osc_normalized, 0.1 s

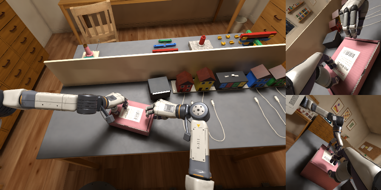R 597 -263 103, 3 50 -86, -2 86 50, 22, tips 15 28 124, 23 65 125, 7 65 125, -10 40 66, -22 39 60. L 596 -97 84, 4 -1 -100, -91 42 -4, 30, tips 14 -24 124, 23 -68 125, 6 -69 125, -10 -40 66, -22 -39 60. Base. Camera 335 -335 696, 51 21 -83, 30 -95 -5

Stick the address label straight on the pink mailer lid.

[0.002, -0.024, -0.020, 0.000, 0.000, 0.000, 0.53, 0.000, 0.000, 0.000, 0.000, 0.000, 0.000, 0.000, 0.000, 0.000, 0.000, 0.000, 0.000, 0.000, 0.000, 0.000, 0.000, 0.000, 0.000, 0.000, 0.000, 0.000, 0.38, 0.000, 0.000, 0.000, 0.000, 0.000, 0.000, 0.000, 0.000, 0.000, 0.000, 0.000, 0.000, 0.000, 0.000, 0.000, 0.000, 0.000, 0.000]
